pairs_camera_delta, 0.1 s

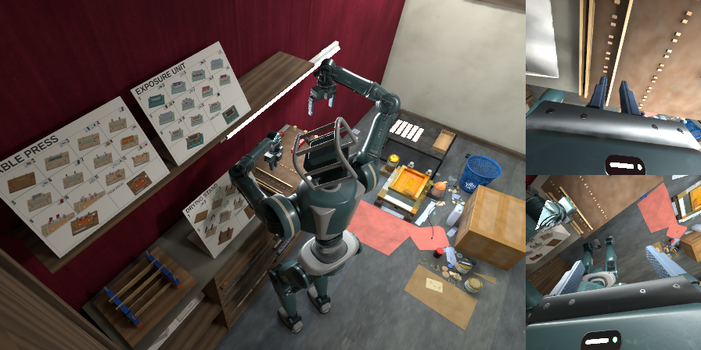R 272 -313 1536, 1 67 74, 84 -41 35, 110. L 59 -46 1813, 1 68 73, 62 -58 53, 24. Base. Camera 1430, -1 -67 -74

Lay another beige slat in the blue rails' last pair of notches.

R: position x=+0 y=+0 z=+0 | L: position x=-1 y=+0 z=+9 rotation rx=+0.4 ry=-0.4 rz=-0.5 | base forward=+0 left=+0 turn_left=+0.0
